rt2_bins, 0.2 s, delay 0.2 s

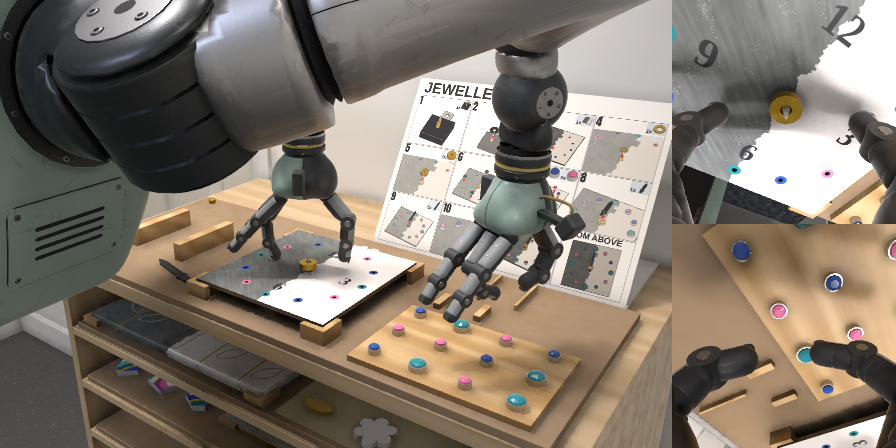R 490 -309 92, 0 1 -100, -91 42 1, 31, tips 0 -25 129, 23 102 129, 0 24 131, -23 102 129. L 496 3 68, 0 0 -100, 48 -88 0, 83, tips 0 55 145, 23 -103 129, 0 -46 147, -23 -102 130. Base. Camera -210 -577 465, 75 56 -36, 59 -80 -1

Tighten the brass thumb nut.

0 128 128 128 128 128 128 192 128 128 128 128 128 128 128 128 128 128 128 128 128 127 128 128 128 218 148 128 124 128 128 128 128 128 133 128 128 128 128 128 128 128
